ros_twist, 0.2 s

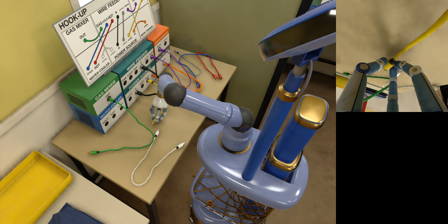R 503 48 839, 3 43 -90, -100 7 0, 12, tips 0 -20 150, 7 9 148, -8 8 147. Base. Camera -35 719 1911, 36 -53 -76, -85 -52 -4

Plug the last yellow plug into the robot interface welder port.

twist: {linear: {x: 0.007, y: 0.066, z: 0.047}, angular: {x: 0.00, y: 0.00, z: 0.00}}
gripper: {position: 0.011}
thumb: {thumb_x: 0.000, thumb_y: 0.114, thumb_z: -0.074}
index: {index_x: -0.121, index_y: -0.071, index_z: -0.115}
middle: {middle_x: 0.138, middle_y: -0.077, middle_z: -0.112}
cmd_vel: {linear: {x: 0.000, y: 0.000}, angular: {z: 0.00}}
